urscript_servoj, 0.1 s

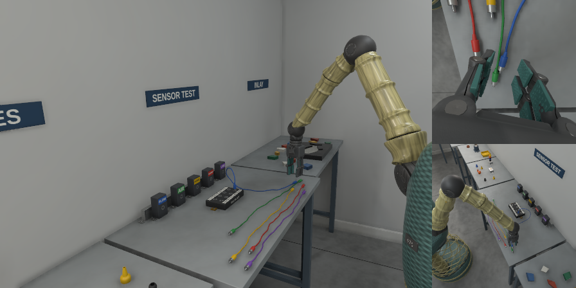R joints 165 25 -52 114 -4 -37 80, 401 -730 68, 1 0 -100, 73 -68 1, 41. Torso joints 531. Base. Camera 666 799 590, 9 -97 -23, -100 -9 -4
servoj([2.8844, 0.4403, -0.9159, 1.9815, -0.0750, -0.6501, 1.3920])
rq_move(163)
set_torso([0.531])
set_base([0.000, 0.000, 0.0000])

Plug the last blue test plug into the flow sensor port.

servoj([2.8281, 0.4378, -0.9135, 1.9950, 0.0029, -0.6057, 1.3319])
rq_move(190)
set_base([0.000, 0.000, -0.0001])
